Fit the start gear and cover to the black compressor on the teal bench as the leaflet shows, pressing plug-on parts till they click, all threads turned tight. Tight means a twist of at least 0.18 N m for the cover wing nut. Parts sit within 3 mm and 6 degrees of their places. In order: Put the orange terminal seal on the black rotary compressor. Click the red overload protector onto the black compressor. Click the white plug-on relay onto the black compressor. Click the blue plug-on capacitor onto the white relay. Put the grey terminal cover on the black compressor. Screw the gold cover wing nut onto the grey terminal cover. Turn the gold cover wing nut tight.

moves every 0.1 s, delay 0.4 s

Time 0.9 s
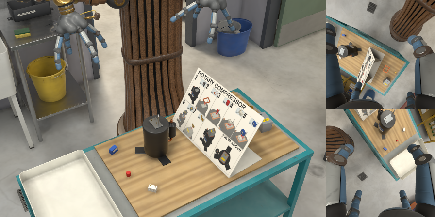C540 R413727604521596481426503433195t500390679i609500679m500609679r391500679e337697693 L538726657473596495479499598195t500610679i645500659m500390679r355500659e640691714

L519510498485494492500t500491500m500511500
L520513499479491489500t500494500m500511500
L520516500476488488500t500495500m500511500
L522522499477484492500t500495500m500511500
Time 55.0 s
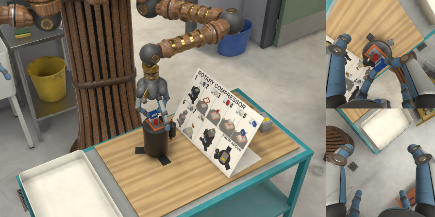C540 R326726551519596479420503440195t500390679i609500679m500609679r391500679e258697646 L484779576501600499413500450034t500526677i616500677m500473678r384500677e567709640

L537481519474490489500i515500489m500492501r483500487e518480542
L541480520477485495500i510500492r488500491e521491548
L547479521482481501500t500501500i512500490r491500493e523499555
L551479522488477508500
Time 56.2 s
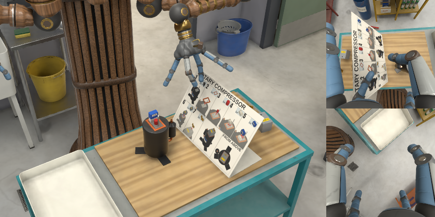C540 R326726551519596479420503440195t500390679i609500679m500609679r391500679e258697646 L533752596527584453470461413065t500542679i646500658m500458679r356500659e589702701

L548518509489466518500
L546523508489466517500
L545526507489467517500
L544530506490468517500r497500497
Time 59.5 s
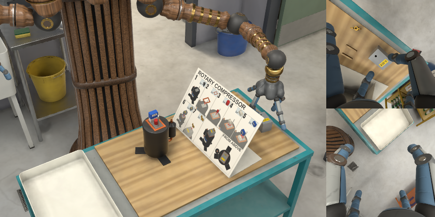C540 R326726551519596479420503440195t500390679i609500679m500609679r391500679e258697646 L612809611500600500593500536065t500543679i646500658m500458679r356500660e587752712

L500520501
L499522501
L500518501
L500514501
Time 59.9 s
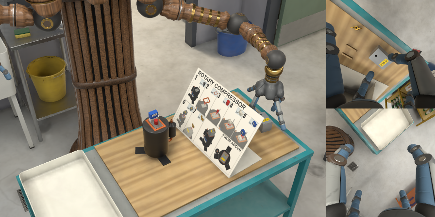C540 R326726551519596479420503440195t500390679i609500679m500609679r391500679e258697646 L612809611500600500593500536065t500543679i646500658m500458679r356500660e587752712

L499510501
L499505501
hold
hold
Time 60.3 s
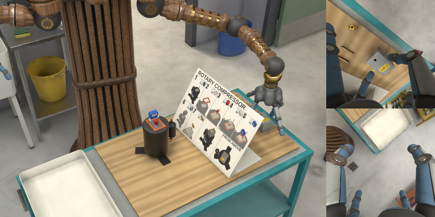C540 R326726551519596479420503440195t500390679i609500679m500609679r391500679e258697646 L612818611500600500593500536065t500543679i646500658m500458679r356500660e586756712

Lt500498500m500503500r498500498
Lt500492500m500508500
Lt500489500m500512500
Lt500497500m500502500
Lt500496498i498500501m500508497r498500498
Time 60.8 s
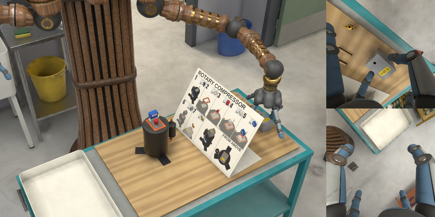C540 R326726551519596479420503440195t500390679i609500679m500609679r391500679e258697646 L612821611500600500593500536065t500543679i646500658m500458679r356500660e586757712

L499497501t500491495i495500504m500515493r501500501
L499488501t500484493i492500506m500523489r505500504e501498497
L499475501500501500500i492500506m500521491r508500506
L497461500498505499500i492500506r508500506
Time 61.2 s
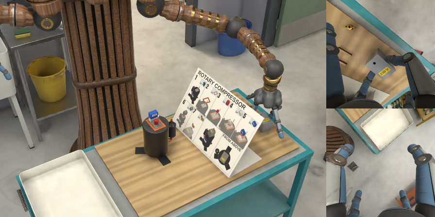C540 R326726551519596479420503440195t500390679i609500679m500609679r391500679e258697646 L612821611500600500593500536050t500535679i646500658m500465679r357500661e586757712

L494451500495509497500i492500506r508500506
L489446501490513492500i492500505r508500505
L484446500484516488500i492500505
L480449500481520484500i492500505r503500502
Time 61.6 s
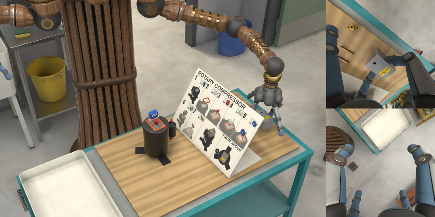C540 R327726551519596479420503440195t500390679i609500679m500609679r391500679e258697646 L612816611500600500594500535046t500533678i638500663m500467678r363500665e586756712

L477452499481522481500i492500505r505500503e492506539
L473453497485525480500i491500505
L470454495491528480500i492500504r502500501
L467455494499530481500r501500500
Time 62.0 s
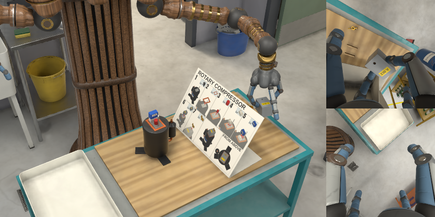C540 R326726551519596479420503440195t500390679i609500679m500609679r391500679e258697646 L608793610511598484598492518046t500533678i629500670m500467678r373500672e588748722

L464457493506530483500i496500502m500521490r501500500
L461459492509531483500r503500501
L458462491511532483500r504500502
L456467491511533483500r505500502
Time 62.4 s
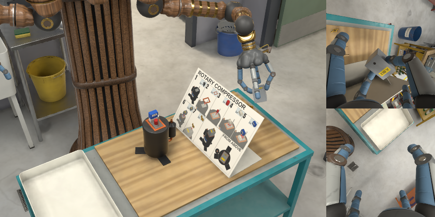C540 R326726551519596479420503440195t500390679i609500679m500609679r391500679e258697646 L597772607527586456592463485046t500533678i619500675m500467678r376500674e585747736

L454471490511533483500
L452476489511533482500
L450482488511533482500r503500501
L448491486511532483500
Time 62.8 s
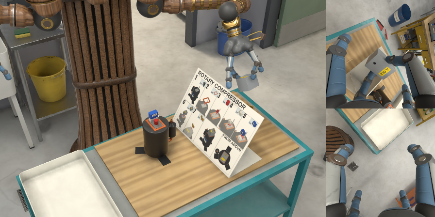C540 R326726551519596479420503440195t500390679i609500679m500609679r391500679e258697646 L580754603529583453560446441046t500533678i616500677m500467678r379500675e589728731

L448498485510531483500
L447505483510531483500
L448510482510530484500
L447514481509529485500
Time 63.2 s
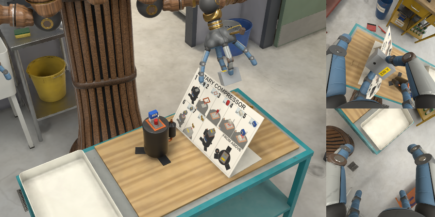C540 R326726551519596479420503440195t500390679i609500679m500609679r391500679e258697646 L559743598528584453507449414046t500533678i615500677m500467678r383500676e590709719

L447515481510527487500
L448514481514524493500
L450513480518521499500
L454511481523517506500
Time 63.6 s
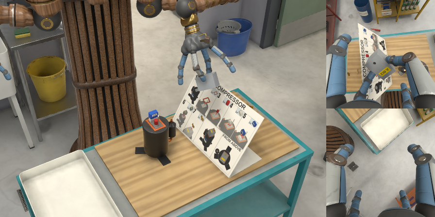C540 R326726551519596479420503440195t500390679i609500679m500609679r391500679e258697646 L535745590529584453454469417046t500533678i615500677m500467678r385500677e587697697

L458509482526513511500e477514442
L461508484524509512500e477520446
L463508485520506512500
L470508489512503508500
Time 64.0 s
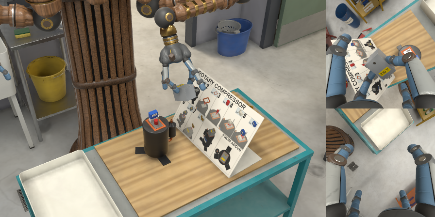C540 R326726551519596479420503440195t500390679i609500679m500609679r391500679e258697646 L511752581523589462423493437046t500533678i615500677m500467678r385500677e579690670

L478507493505501504500
L489503498
hold
hold
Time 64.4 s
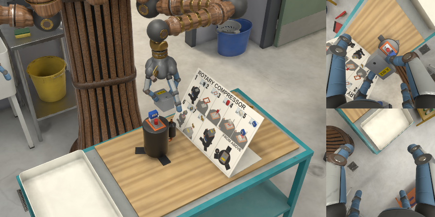C540 R326727551519596479420503440195t500390679i609500679m500609679r391500679e258697646 L492757574504600495414500449046t500533678i615500677m500467678r385500677e568696646

hold
hold
L500499501
hold
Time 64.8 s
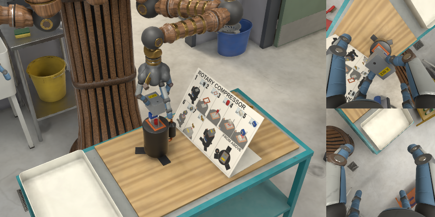C540 R326726551519596479420503440195t500390679i609500679m500609679r391500679e258697646 L486759572500600500414500450046t500533678i615500677m500467678r385500677e565699641

hold
hold
hold
hold
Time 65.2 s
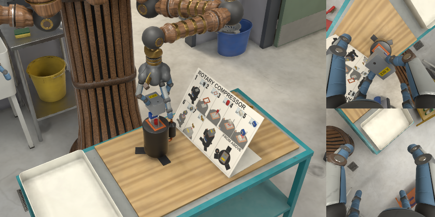C540 R326727551519596479420503440195t500390679i609500679m500609679r391500679e258697646 L486759572500600499414500450046t500533678i615500677m500467678r385500677e565699641

hold
L502500502
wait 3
L501507501501500500500
L501516500502500500500
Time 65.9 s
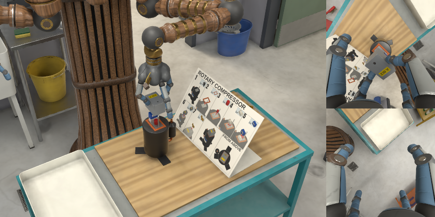C540 R326727551519596479420503440195t500390679i609500679m500609679r391500679e258697646 L486759572500600499414500450046t500533678i615500677m500467678r385500677e565699641

L501524500
L501528501
L501526502
L501520501
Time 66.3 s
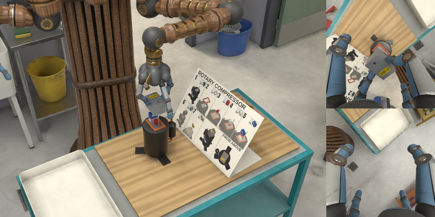C540 R326726551519596479420503440195t500390679i609500679m500609679r391500679e258697646 L487761572500600500414500450046t500533678i615500677m500467678r385500677e565699641

L500514502
L500510502
L501509501
L501509501
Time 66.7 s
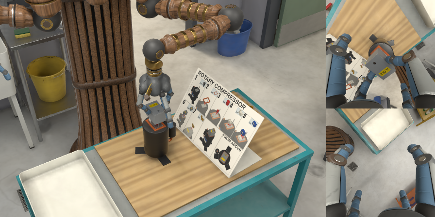C540 R326727551519596479420503440195t500390679i609500679m500609679r391500679e258697646 L487772572500600501414501450046t500533678i615500677m500467678r385500677e565705640

L501505501
hold
hold
hold
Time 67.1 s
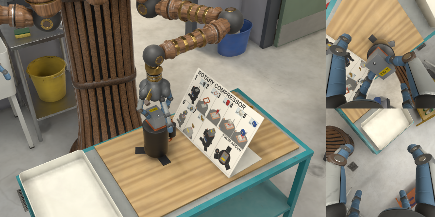C540 R326726551519596479420503440195t500390679i609500679m500609679r391500679e258697646 L486778572500600501414501450046t500533678i615500677m500467678r385500677e566708639

hold
Lt500493498m500511496
Lt500499500m500501500
Lt500501500m500499500
L501498502t500501499m500499499
L502489503t500502499m500498499
L505478505497500498500t500503500m500498500
L514469511492501495500m500497500
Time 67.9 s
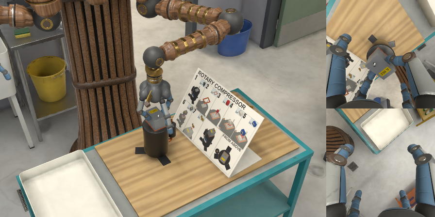C540 R326726551519596479420503440195t500390679i609500679m500609679r391500679e258697646 L486779572500600501414501450048t500534678i615500677m499466679r385500677e566709639

L524464519486501492500i510500495m500497500r490500495
L531465525481500489500t500501500i517500491m501497500r483500491
L536468527479500487500t500501501i523500486m501498501r483500491e520472548
L539471528480500487500t500502501i519500487r484500489e520478552
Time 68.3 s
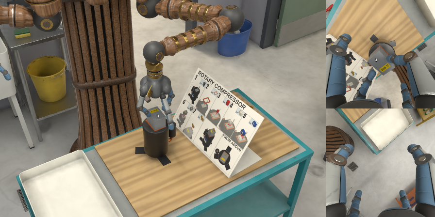C540 R326727551519596479420503440195t500390679i609500679m500609679r391500679e258697646 L488773573503600498414501450053t500537678i615500677m499464678r385500677e566706641

L542473529482499488500i513500490r486500490e519483557
L545473530488499493500i508500493r488500491
L547474531495499497500i505500496r492500494
L550476531498497500500i503500497r496500497
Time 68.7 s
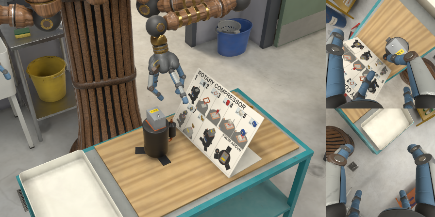C540 R326726551519596479420503440195t500390679i609500679m500609679r391500679e258697646 L503757582519593469413501450058t500539679i634500667m500461679r369500669e575692659

L551479532499495502500
L551485533499495502500
L552493534499494503500i504500496
L551503534498493503500i505500496
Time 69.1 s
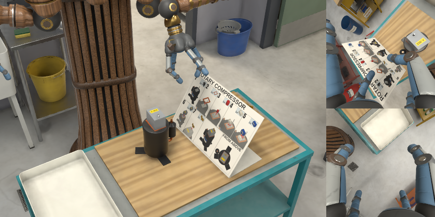C540 R326726551519596479420503440195t500390679i609500679m500609679r391500679e258697646 L523745595528585455414501449059t500540679i645500658m500461679r355500659e584688688

L550513534498492503500r499500499
L548522533498492504500i505500496
L545529532497492504500i501500498
L542535531497491503500
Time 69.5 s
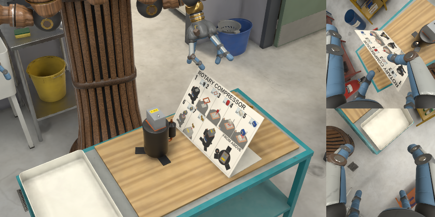C540 R326726551519596479420503440195t500390679i609500679m500609679r391500679e258697646 L546740609528585455419496442059t500540679i642500662m500461679r355500659e587696720

Re501500497 L537536529498492503500i501500499r498500498e485545540
L527530521498494503500i505500496e488549525
L518522513499495502500i505500496e494558506
L514518510500496501500e495565494
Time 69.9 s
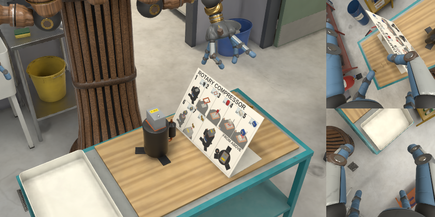C540 R326726551519596479420503440195t500390679i609500679m500609679r391500679e258697646 L567751623528585455427488433059t500540679i644500659m500461679r356500659e584713747

L513518510500497501500e490569490
L513518510499496501500e486567488
L513521511499496501500e481567485
L513522511500496501500e479564482
